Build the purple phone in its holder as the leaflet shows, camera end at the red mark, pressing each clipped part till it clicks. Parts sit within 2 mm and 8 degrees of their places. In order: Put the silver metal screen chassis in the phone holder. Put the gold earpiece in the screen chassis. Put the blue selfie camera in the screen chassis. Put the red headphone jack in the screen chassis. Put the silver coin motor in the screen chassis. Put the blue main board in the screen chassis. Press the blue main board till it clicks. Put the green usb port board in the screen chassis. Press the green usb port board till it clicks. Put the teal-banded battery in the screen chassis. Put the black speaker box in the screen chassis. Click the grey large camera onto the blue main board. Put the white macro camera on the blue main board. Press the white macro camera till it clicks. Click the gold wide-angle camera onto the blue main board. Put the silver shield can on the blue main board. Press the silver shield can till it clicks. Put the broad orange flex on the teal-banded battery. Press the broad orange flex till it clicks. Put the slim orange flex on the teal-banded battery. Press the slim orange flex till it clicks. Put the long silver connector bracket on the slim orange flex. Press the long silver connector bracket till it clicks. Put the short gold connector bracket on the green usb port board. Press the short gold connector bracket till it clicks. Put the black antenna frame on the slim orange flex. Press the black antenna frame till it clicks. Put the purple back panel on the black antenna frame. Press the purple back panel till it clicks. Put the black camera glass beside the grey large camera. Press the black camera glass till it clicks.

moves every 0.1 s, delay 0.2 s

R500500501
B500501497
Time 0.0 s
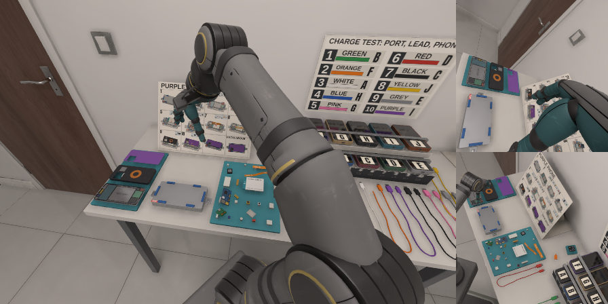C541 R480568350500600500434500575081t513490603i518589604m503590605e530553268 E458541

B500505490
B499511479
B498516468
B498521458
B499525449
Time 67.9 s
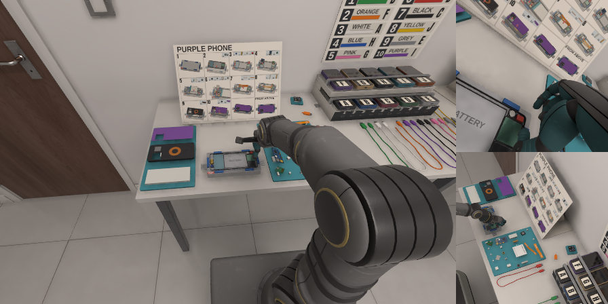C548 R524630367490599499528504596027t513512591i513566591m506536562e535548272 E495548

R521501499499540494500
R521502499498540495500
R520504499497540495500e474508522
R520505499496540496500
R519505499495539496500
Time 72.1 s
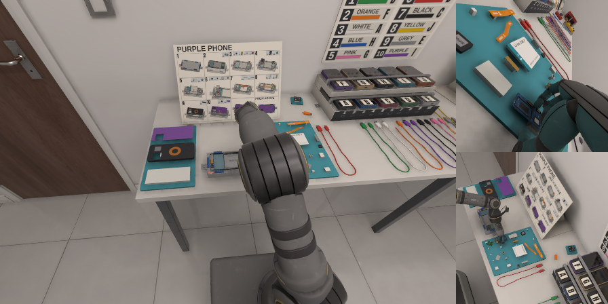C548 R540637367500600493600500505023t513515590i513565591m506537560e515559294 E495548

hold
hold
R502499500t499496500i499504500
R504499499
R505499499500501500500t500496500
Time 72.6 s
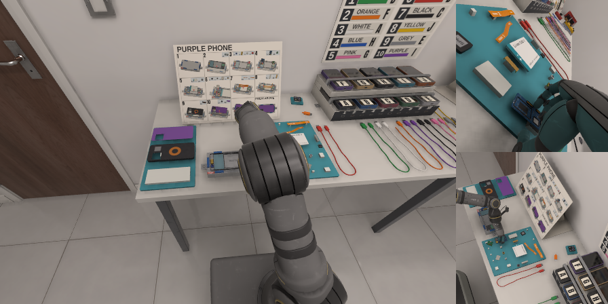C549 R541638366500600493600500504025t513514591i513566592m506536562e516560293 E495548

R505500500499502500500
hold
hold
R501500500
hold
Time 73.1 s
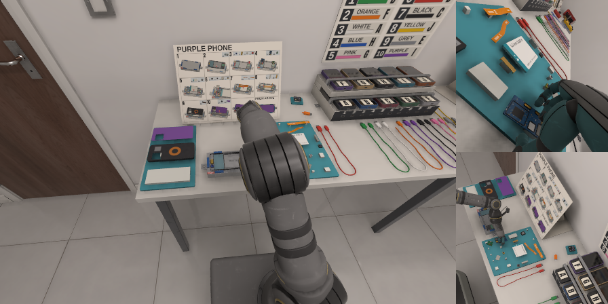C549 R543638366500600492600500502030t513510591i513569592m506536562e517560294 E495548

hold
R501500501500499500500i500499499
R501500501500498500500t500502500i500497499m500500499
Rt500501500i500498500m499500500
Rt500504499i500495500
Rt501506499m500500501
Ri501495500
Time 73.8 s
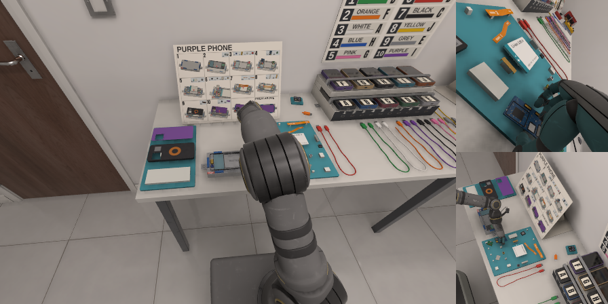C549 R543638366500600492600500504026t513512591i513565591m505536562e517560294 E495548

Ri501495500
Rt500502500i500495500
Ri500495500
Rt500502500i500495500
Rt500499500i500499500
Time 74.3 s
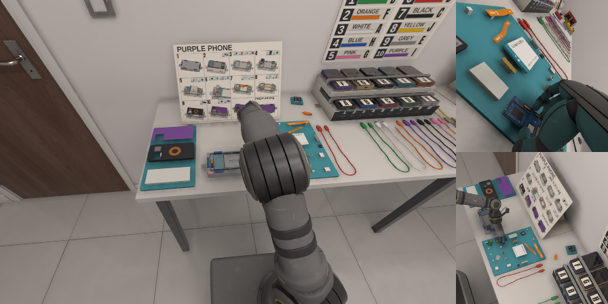C549 R543638366500600492600500504018t513517590i514558591m505536563e517560294 E495548

Rt500501499i500499499m500500498
Rm500500497
Rt500503499i500497499
Rt500503500m500500497
Rt500502500
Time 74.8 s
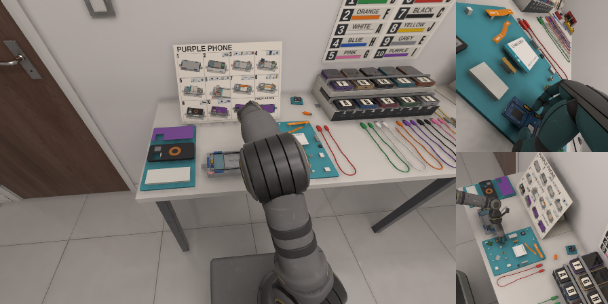C549 R543638366500600492600500504018t514517590i514558591m505537560e517560294 E495548

Rm500500498
hold
R501497500
R499493500
R491490499501500500500
R481490497502500501500
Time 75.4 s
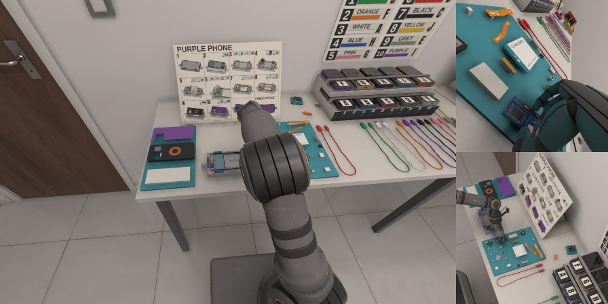C548 R542636367500600492600500505017t514518591i514559592m505537557e516559294 E495548

R467489494504500502500
R456488491505500502500
R446489489507500502500
R440491488507500502500
R437495487508499503500
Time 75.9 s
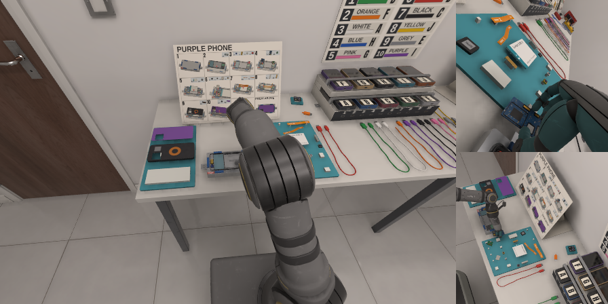C549 R527632363498600499600502504017t514518591i514559592m505537557e516558288 E495548

R438498487507499503500
R443501488507499503500
R451503490506500503500
R462505493
R472505495503500502500
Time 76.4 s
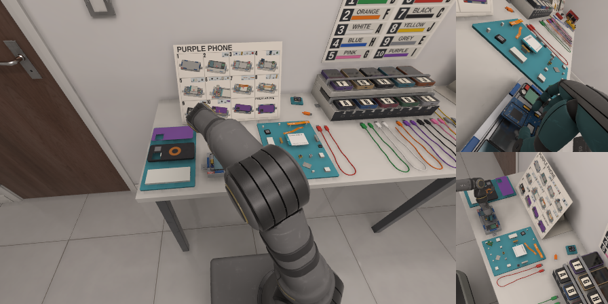C548 R501630359495599510600505506017t514518591i514558592m505537557e509557284 E495548

R484505497
R494504499
R500503500
hold
hold
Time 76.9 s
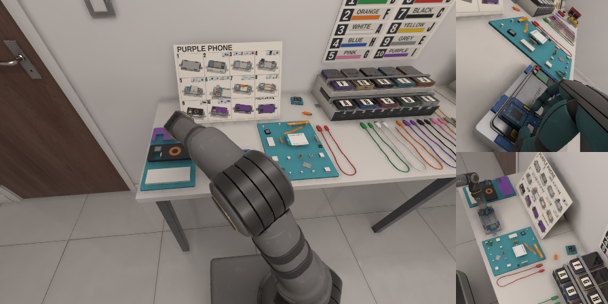C548 R491632357493599513600506506017t514518591i514558592m505537557e507558284 E495548

hold
R501500500505500501500
R501501500509500501500
R501502499508500500500
hold
hold
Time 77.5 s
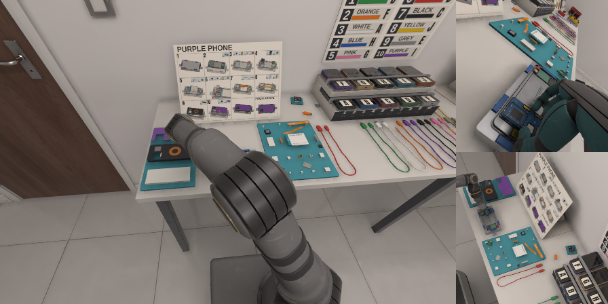C549 R493634357492597521600507506017t514518591i514558592m505537557e509558281 E495548

R501501500
hold
hold
hold
Ri501498500
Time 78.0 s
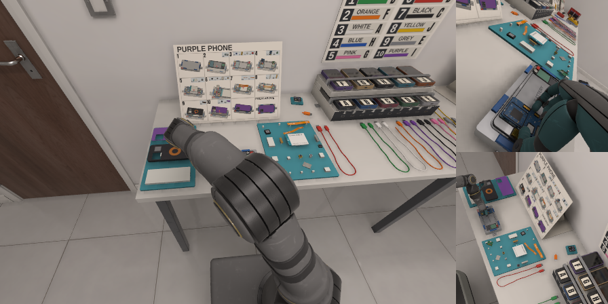C548 R492633357492597522600506507017t514518591i514559592m505537557e507557281 E495548

Rt499500500i500499500
Rt500499500i500501500
Rt500498500i500502500
Rt500497500i500503500
Rt499496501i499504500
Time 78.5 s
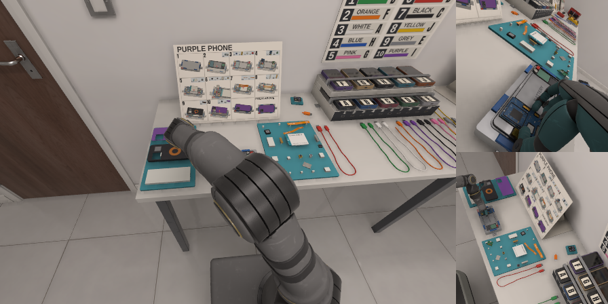C548 R492633357492597522600506507018t514517590i514559592m505537557e507557281 E495548

Rt499495501i499505500
Rt498495501
Rt499495500i500502500
Rt499496500
R500500501
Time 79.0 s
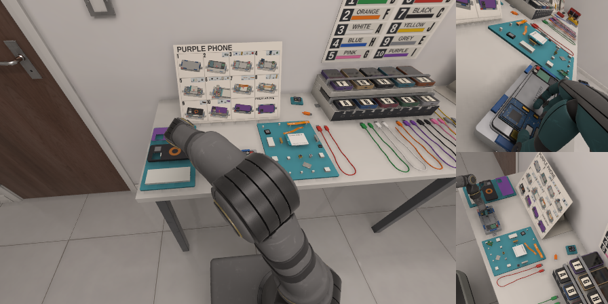C548 R492633357492597522600506507025t513513591i513565592m505537557e507557281 E495548

R500499501t500497500i500499500
R500496500t500498500
R501492498
R501490496t502503500i500501500m500500502
R501490494m500500503
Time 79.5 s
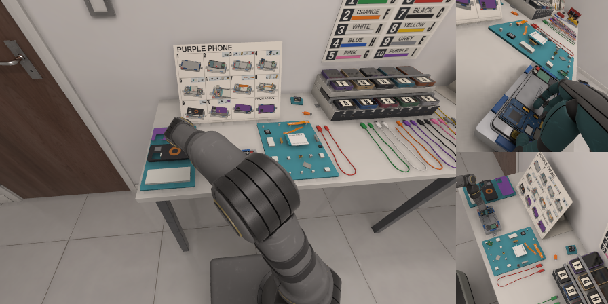C548 R492632357493597522600506507028t513509591i513564592m505537557e508556281 E495548

R501493495t501503500m500500504
R501496497t499502500
hold
Rm500500501
hold
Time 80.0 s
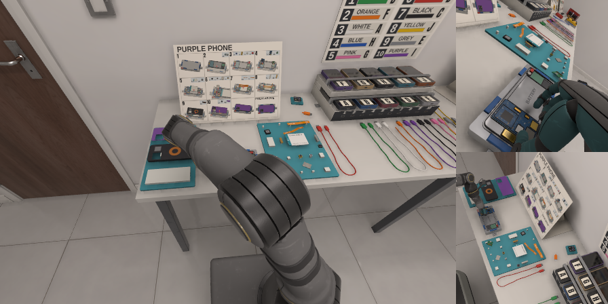C548 R492629355493597522600506507025t514513591i513565592m505536562e510555280 E495548

hold
R501500501500496500500t500504500i500495500
R501500501500491500500t501510500i501490500
R500500501499488499500t500503499i500497499
R500501501499487499500t501509497i502491496m500500498
R501501502499487499500t500499500i500497500m500500501
R501501502499487499500t500500501i500497501m500500501
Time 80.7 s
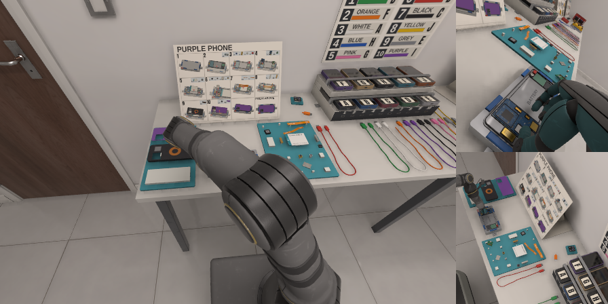C548 R491629356491598520598505519014t514520590i514558590m505536562e512554278 E495548

R501500502499486498500t501500501
R501500502499485498500t501503500
R501501502498484499500t501507497i502492497m500500499
R501501502498485499500t500502500i500499500m499500500
R500501502498485499500i500501501
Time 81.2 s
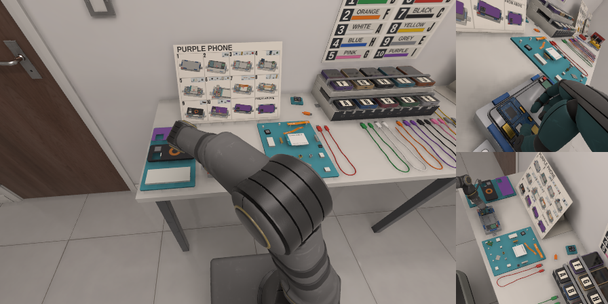C548 R491630356489598516591504541009t515524590i515553591m505536562e515552277 E495548

R500501502499485498500
R500501502499484498500
R501501502499484499500
R501501502499484499500
R501501502499485499500
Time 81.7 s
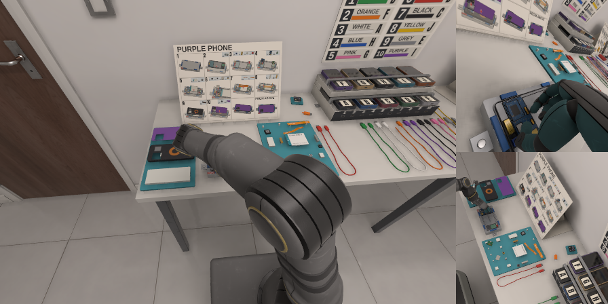C548 R491631357489599511579503561009t514524591i515554592m505536562e519551275 E495548

R500501502498485499500
R500500502498485499500
R500501502499484498500
R501501502499484498500
R501501502499485499500
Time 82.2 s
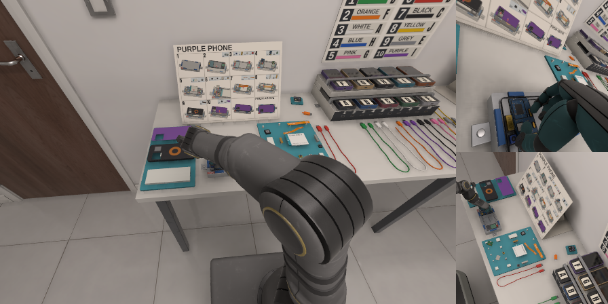C548 R491631357489599506562503579009t514524591i515554592m505536562e522550274 E495548

R501501502498486499500
R500501502499489499500
R500501502499492499500
hold
R501501500
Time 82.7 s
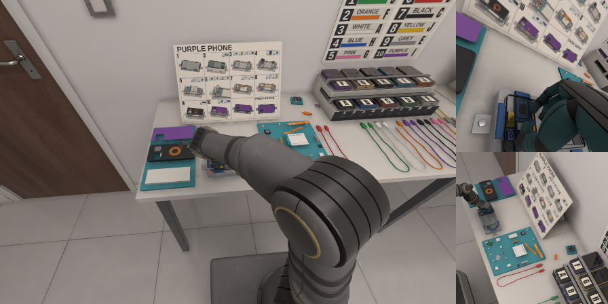C548 R491632358490599502546503589009t514524591i515554592m505536562e525549274 E495548

R501502500
R501504500
R500506501
R500507501
R500508500
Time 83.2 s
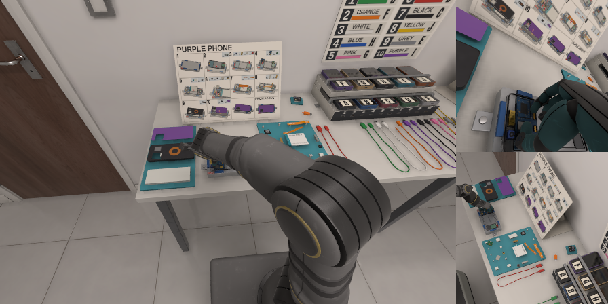C548 R491633358490600501544503590009t514524591i515554592m505536562e524549274 E495548

R500510500i499501500
Ri499501501
hold
Ri499501502
Ri499502503
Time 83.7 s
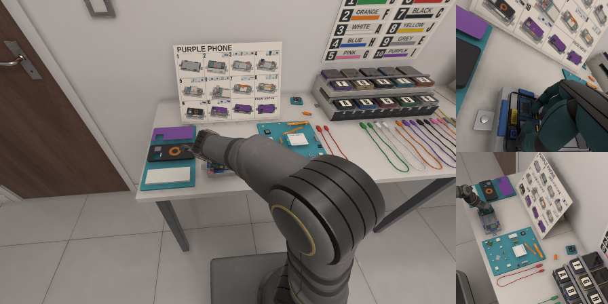C548 R491634358490599502544502590008t514524590i515554590m505536562e523549275 E495548

Rt500499502
Rt500495502i498506503
R501503500t500492503i498509503
R501498500t500491503i498510504
R501494501t500491502i498511504
R502491501500499501500t499493501i498509503
R508491500500495502500t499496499i498509501m501500500
R515492499501489503500t499500499i500501499
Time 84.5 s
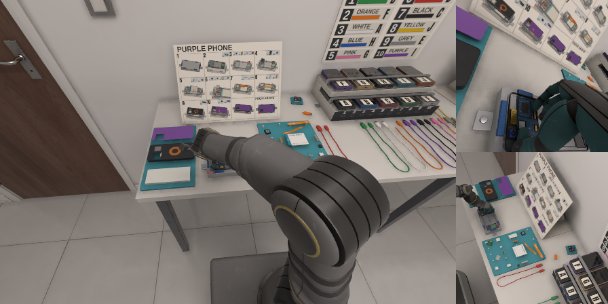C548 R491632358490600502543503590023t514515592i513565594m504536562e525549274 E495548

R526493499501481504500i501497498
R534494498501474506500t500502499
R540494497501469507500e544498483
R543493498501467507500e550503488
R545494499500465507500i500499499e563510497
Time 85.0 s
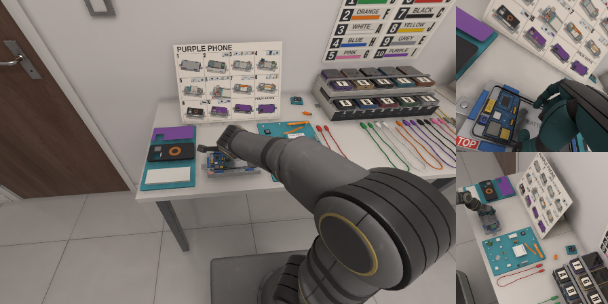C548 R502629357483599499514504599023t513515590i514564592m505536562e539547267 E495548

R546497499499464508500e578522506
R547502498497463508500e587536514
R548506498496462508500e583547519
R548508498495462507500e570553522
R547509498495463506500e553553525
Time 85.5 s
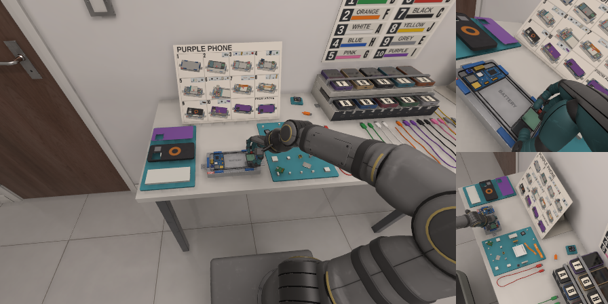C548 R522627356475596485459504591022t513516590i514563591m505536562e572559270 E495548

R543509499495466505500
R538509499495469504500
R530507499496475502500
R523506499496482501500
R514503500498489500500
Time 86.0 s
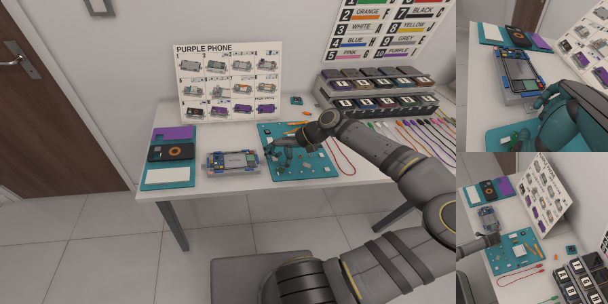C548 R541632354481592465418504556022t513516590i514563591m505536562e589579281 E495548

hold
hold
hold
R499501499
R498503498
R497506497501501500500
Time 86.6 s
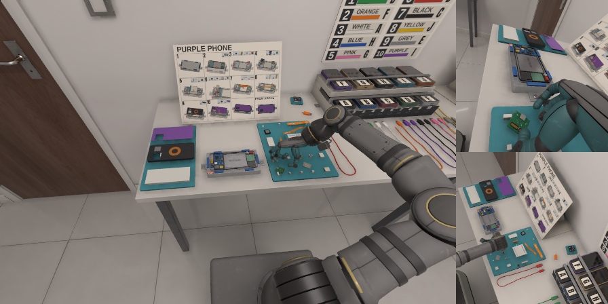C548 R544632354483591462414505551022t513516590i514563591m505536562e589581284 E495548

R496508496
R496509496
R497509497
R499508499
R500506500
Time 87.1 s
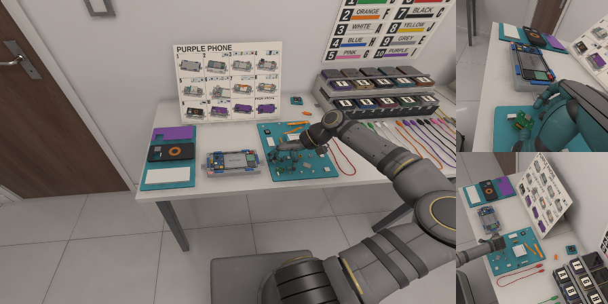C548 R542636352483591463414504551022t513516590i514563591m505536562e590582282 E495548

hold
R500502500
hold
Rt501504500i501496500
hold
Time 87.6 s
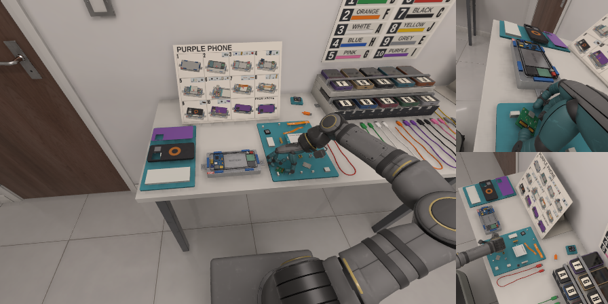C548 R542638352483591463414504551022t513516590i514563591m505536562e590582283 E495548

Ri500495500
Rt500503500i500496500
Ri500496500
Rt500502500i500496500
Rt500499500i500500501
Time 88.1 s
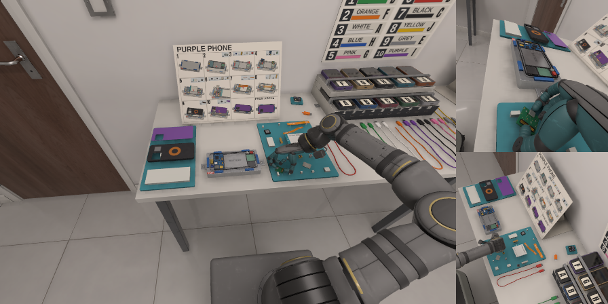C548 R542638352483591463414504551014t514520590i514557591m505536562e590582282 E495548

Rt500500499i500499499m500500499
Ri500499499m500500497
Rt500502499i500497499
Rm500500497
Rt500502500m500500498
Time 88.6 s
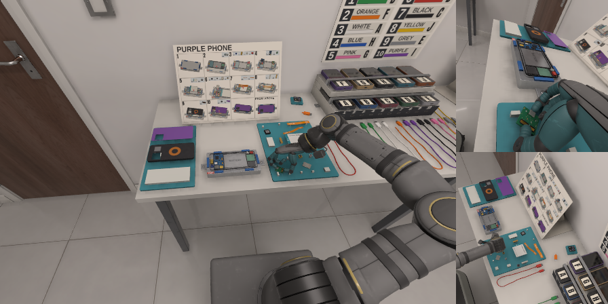C548 R542638352483591463414504551014t514520590i514556591m505536560e590582282 E495548

Rm500500498
hold
R500499500
R500498500
R500495500
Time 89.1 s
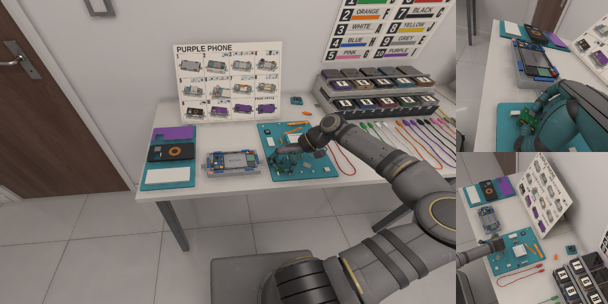C548 R542637352483591463414504551013t514521591i514556591m506536558e590582283 E495548

R500492501
R500491501
hold
hold
hold
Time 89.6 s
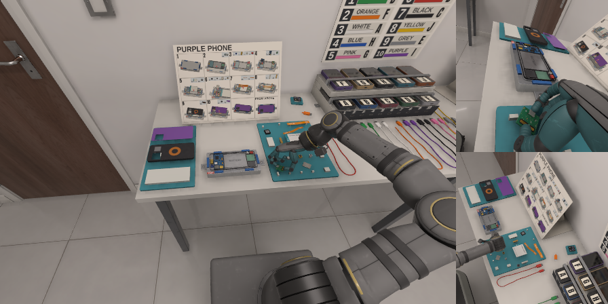C548 R542635352483592464414504551013t514521591i514556591m506536558e590581282 E495548

hold
R500496500
R499493500500501500500
R498493501501506499500
R497495501501513499500
R494497502502521499500
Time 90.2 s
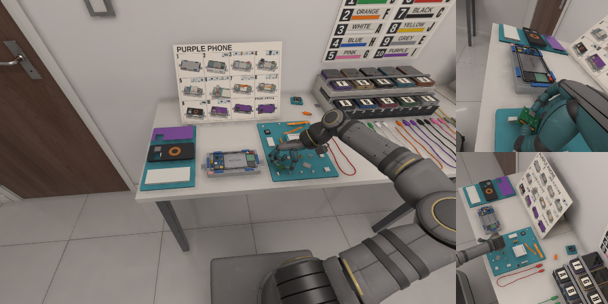C548 R542633352482592465417505555013t514521591i514556591m506536558e590580281 E495548

R492497503503528499500
R490497504504534498500
R489496504504538497500
R488496504504539497500t500502500i500498500
R488497503503540497500t500502500
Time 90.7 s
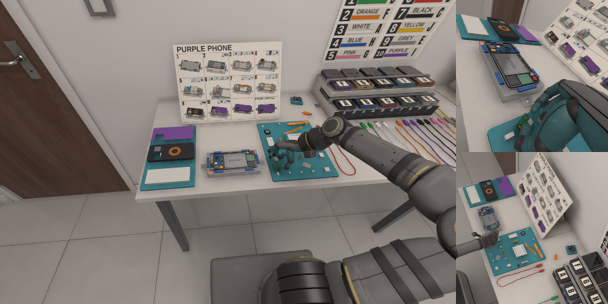C548 R538631354472594479447503584011t514522590i515554591m506536558e584569269 E495548

R490498503503533497500t500504500i500496501m500500505
R494500502502520498500t500505500
Ri500496500
Ri501495500
Rt501502500i501495500
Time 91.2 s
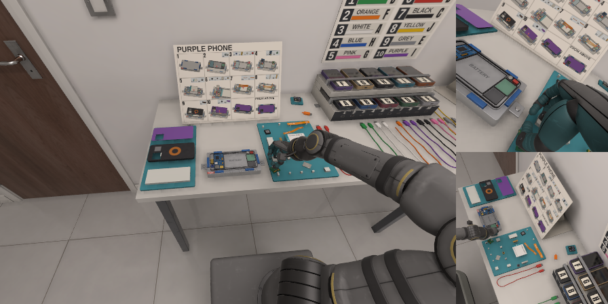C548 R535631355470595495486501599003t514527590i515549592m506536562e569556262 E495548

Rt501502500i501495500
Rt500503500i500496499
R500500501500499500500t500499500i499506500
R500500501500494499500t499492500i498513500
R501500501500488499500t499486500i498518500
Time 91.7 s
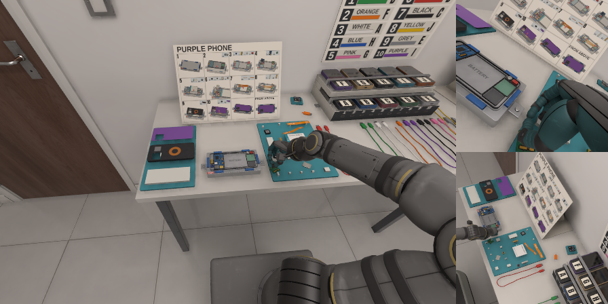C548 R534631355470595495486501599000t515530590i516545591m506536562e569556262 E495548

R501501501500479498500t499487501i498515500
R502501501500471498500t499490501
R501502501501465497500t499495500
R501502501502462497500
R501502501502460497500
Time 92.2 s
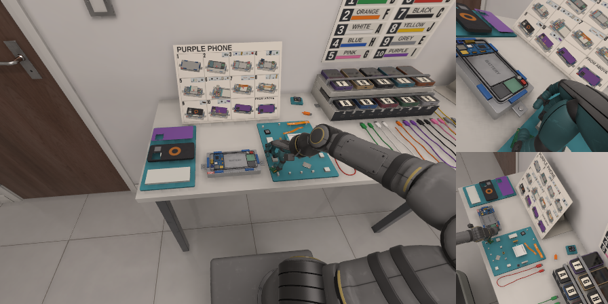C548 R535631355478596485448501586024t513514591i513565592m506536562e580564267 E495548

R502501501502459497500
R502501501502459498500
R501502501503460498500
R501502501503460498500
R501502500503460498500
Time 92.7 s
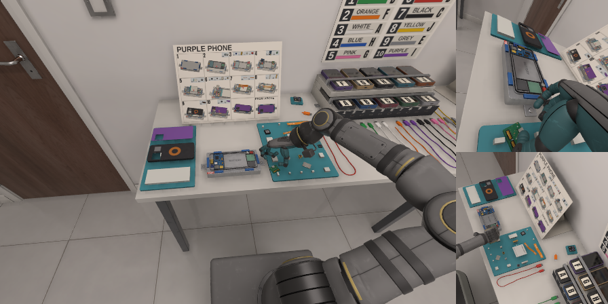C548 R536632355493598480408501538025t513513591i513565592m506536562e588578282 E495548

R501502500503460499500
R501502499503460500500
R501502500503464500500
R502502500503468500500
R501502500502475500500
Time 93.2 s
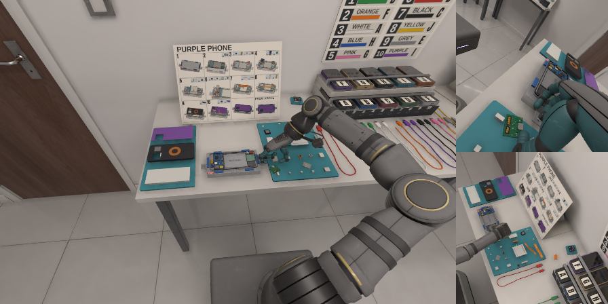C548 R537633355504599484401502483025t513513591i513565592m506536562e586586296 E495548

R501501499501482500500
R500500499501490500500
R500500500
R500500500500499500500
hold
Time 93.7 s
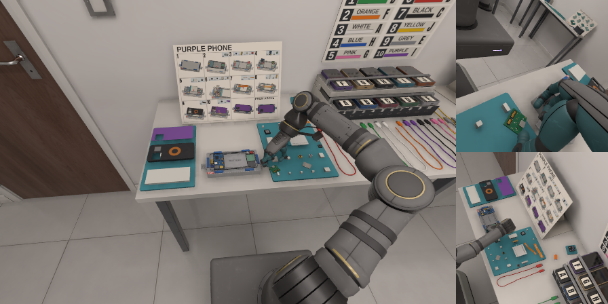C549 R539635354508599488409502459025t513513591i513565592m506536562e584589300 E495548

hold
R501501499
R503503498
R504507497500501500500
R505509496500502500500
R504510496
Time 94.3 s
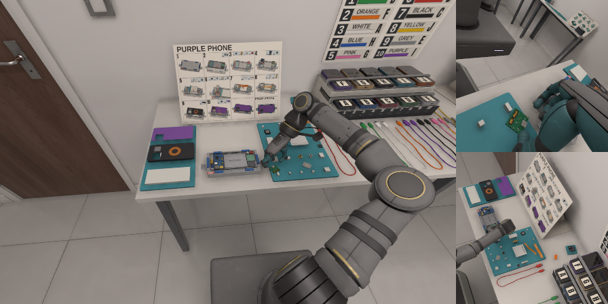C549 R540636354508599488409502459025t513513591i513565592m506536562e585590300 E495548

R504509497
R502507499
R500505500
R500503500
R500502500
